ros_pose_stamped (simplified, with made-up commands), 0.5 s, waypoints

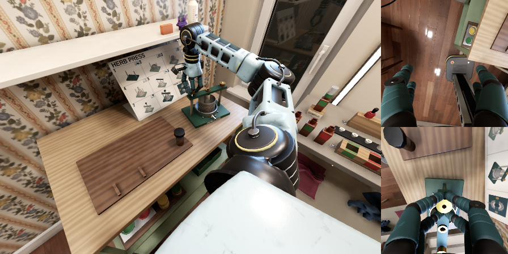R 419 -554 175, 0 0 -100, 92 -40 0, 0, tips 19 -7 129, 19 8 130, -19 7 129, -19 -8 130. L 387 239 246, 0 0 -100, 0 -100 0, 112, tips 19 66 131, 19 -66 131, -19 -66 131, -19 66 131. Base. Head -56 47. Camera 98 -67 549, 38 -57 -73, -83 -56 0
right_pose: {position: {x: 0.4188, y: -0.5540, z: 0.1752}, orientation: {x: 0.836, y: 0.549, z: 0.000, w: 0.002}}
right_gripper: {position: 0.0000}
right_thumb: {thumb_x: 0.0194, thumb_y: -0.0070, thumb_z: 0.1294}
right_index: {index_x: 0.0186, index_y: 0.0085, index_z: 0.1297}
right_middle: {middle_x: -0.0186, middle_y: 0.0069, middle_z: 0.1292}
right_ring: {ring_x: -0.0186, ring_y: -0.0084, ring_z: 0.1298}
left_pose: {position: {x: 0.3867, y: 0.2394, z: 0.2458}, orientation: {x: -1.000, y: 0.000, z: 0.001, w: 0.001}}
left_gripper: {position: 0.1117}
left_thumb: {thumb_x: 0.0186, thumb_y: 0.0661, thumb_z: 0.1310}
left_index: {index_x: 0.0186, index_y: -0.0661, index_z: 0.1310}
left_middle: {middle_x: -0.0186, middle_y: -0.0661, middle_z: 0.1310}
left_ring: {ring_x: -0.0186, ring_y: 0.0661, ring_z: 0.1310}
base: {forward: 0.0000, left: 0.0000, turn_left: 0.000}
head: {pan: -0.975, tilt: 0.812}

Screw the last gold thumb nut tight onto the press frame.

right_pose: {position: {x: 0.4186, y: -0.5539, z: 0.1676}, orientation: {x: 0.836, y: 0.549, z: 0.000, w: 0.002}}
right_thumb: {thumb_x: 0.0188, thumb_y: -0.0019, thumb_z: 0.1267}
right_index: {index_x: 0.0186, index_y: -0.0032, index_z: 0.1243}
right_middle: {middle_x: -0.0186, middle_y: -0.0033, middle_z: 0.1243}
right_ring: {ring_x: -0.0186, ring_y: 0.0034, ring_z: 0.1243}
base: {forward: -0.0002, left: 0.0002, turn_left: 0.000}
